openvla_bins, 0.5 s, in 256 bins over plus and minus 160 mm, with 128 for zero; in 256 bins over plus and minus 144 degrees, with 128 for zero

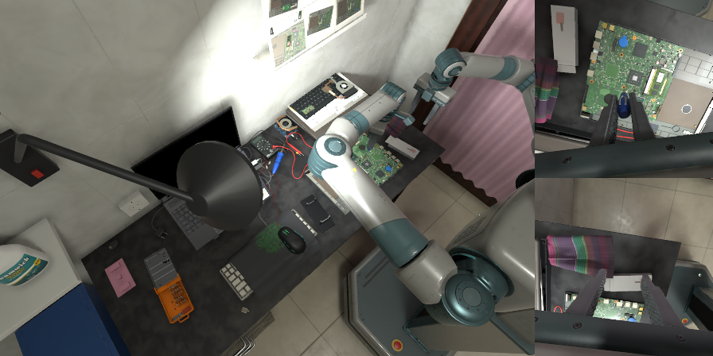R 595 -245 1211, 5 47 88, 64 66 -39, 60. L 405 -136 1202, 5 48 88, -45 79 -40, 19. Base. Camera 1131, -5 -47 -88

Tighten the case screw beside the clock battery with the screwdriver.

128 128 128 128 128 128 120 127 126 129 125 102 80 0 128 128 128
